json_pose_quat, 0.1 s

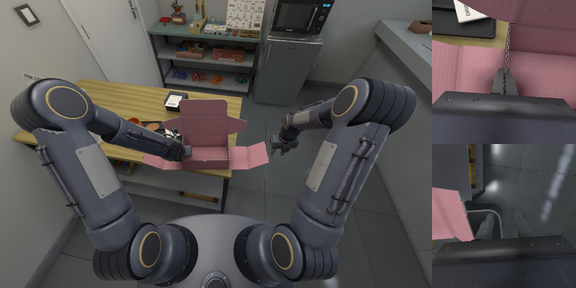R 471 -304 42, 0 0 -100, 1 -100 0, 40. L 472 159 50, 50 0 -87, 1 -100 0, 2. Base. Head 0 54. Camera 46 0 716, 58 0 -81, 0 -100 0
{"right": {"position": [0.471, -0.304, 0.042], "rotation": [0.001, -1.000, -0.003, -0.001], "gripper": 0.040}, "left": {"position": [0.472, 0.159, 0.050], "rotation": [0.001, 0.966, 0.003, 0.258], "gripper": 0.002}, "base": [0.000, 0.000, 0.000], "head": [-0.001, 0.949]}

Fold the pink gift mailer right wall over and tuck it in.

{"right": {"position": [0.471, -0.304, 0.043]}, "left": {"position": [0.471, 0.159, 0.047], "rotation": [0.001, 0.966, 0.004, 0.260], "gripper": 0.000}, "head": [-0.002, 0.947]}
